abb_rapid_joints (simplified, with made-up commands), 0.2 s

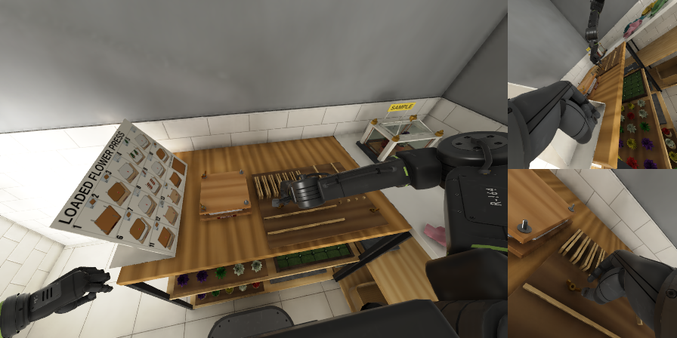R joints 95 52 -124 128 32 -64 100, 456 -180 880, 0 1 -100, 100 -5 0, 5, tips 13 27 104, 13 52 105, 5 37 63, -8 34 56, -18 33 50. L joints 85 118 -121 127 146 -40 -100, 266 318 907, 20 -34 -92, -46 80 -39, 0, tips 17 -37 68, 15 -40 104, 5 -37 63, -9 -34 56, -19 -33 51. Torso joints 726. Base. Head -10 46. Camera 131 -13 1398, 69 -12 -72, -17 -99 0
T_ROB_R: MoveAbsJ [95.3,52.4,-124.2,128.0,31.5,-64.4,99.8], v10, fine, tool0;
T_ROB_R: g_MoveTo 4.7;
T_ROB_R: Set_thumb [12.8,26.8,104.4];
T_ROB_R: Set_index [13.3,51.5,105.0];
T_ROB_R: Set_middle [5.4,36.5,62.6];
T_ROB_R: Set_ring [-8.3,33.8,55.7];
T_ROB_R: Set_little [-17.9,32.8,50.4];
T_ROB_L: MoveAbsJ [85.4,118.1,-120.7,126.7,145.5,-40.5,-100.4], v10, fine, tool0;
T_ROB_L: g_MoveTo 0.0;
T_ROB_L: Set_thumb [17.3,-37.2,67.9];
T_ROB_L: Set_index [14.9,-39.7,104.4];
T_ROB_L: Set_middle [4.8,-36.8,63.1];
T_ROB_L: Set_ring [-8.7,-33.8,55.6];
T_ROB_L: Set_little [-18.7,-32.6,50.6];
Set_torso [725.8];
Set_base [0.0,0.0,0.0];
Set_head [-9.8,45.7];

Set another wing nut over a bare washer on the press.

T_ROB_R: MoveAbsJ [95.0,52.3,-124.2,128.0,31.5,-65.0,100.0], v20, fine, tool0;
T_ROB_R: Set_thumb [12.9,26.9,103.9];
T_ROB_R: Set_index [13.2,51.8,105.0];
T_ROB_R: Set_middle [4.6,36.4,62.3];
T_ROB_R: Set_ring [-8.3,33.9,55.8];
T_ROB_R: Set_little [-17.5,33.5,50.4];
T_ROB_L: g_MoveTo 0.5;
T_ROB_L: Set_thumb [17.3,-37.3,68.0];
T_ROB_L: Set_index [14.8,-39.6,105.0];
T_ROB_L: Set_middle [4.8,-36.8,63.0];
Set_base [0.0,0.1,0.0];
